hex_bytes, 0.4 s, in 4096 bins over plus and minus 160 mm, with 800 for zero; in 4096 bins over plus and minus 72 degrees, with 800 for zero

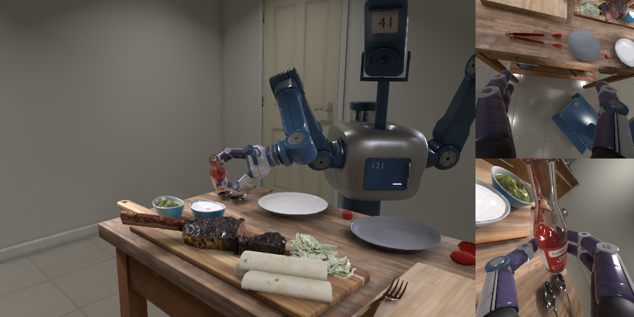R -50 268 1053, -91 35 23, -14 -78 61, 38, tips 0 -31 145, 12 24 146, -12 24 146. L 718 135 938, -54 75 -39, -70 -14 70, 126, tips 0 75 145, 12 -74 147, -12 -74 147. Camera 384, 0 21 98, 100 0 0

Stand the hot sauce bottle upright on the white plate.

7B18656CB8398439ADD06800800800800800800800800800800800800800800800000800800800800800800800800800
